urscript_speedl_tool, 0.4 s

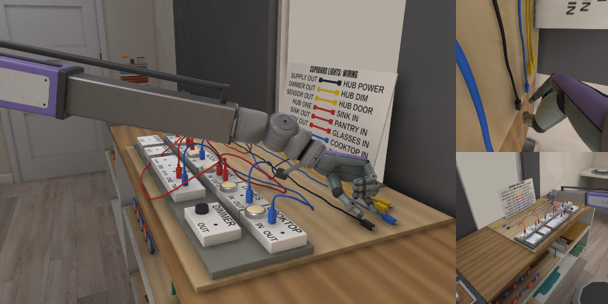R 268 324 645, 31 60 -74, 92 0 39, 6, tips 15 29 122, 16 65 123, 7 36 87, -9 32 79, -18 33 70. Base. Camera 1212, 0 30 95, 100 1 0

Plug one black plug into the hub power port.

speedl(in_tool([0.006, 0.001, 0.000, 0.00, 0.00, 0.00]), a=5)
rq_move(239)
set_thumb([0.000, 0.000, 0.000])
set_index([0.000, 0.000, 0.000])
set_middle([0.000, 0.000, 0.000])
set_ring([0.000, 0.000, 0.000])
set_little([0.000, 0.000, 0.000])
set_base([0.000, 0.000, 0.000])
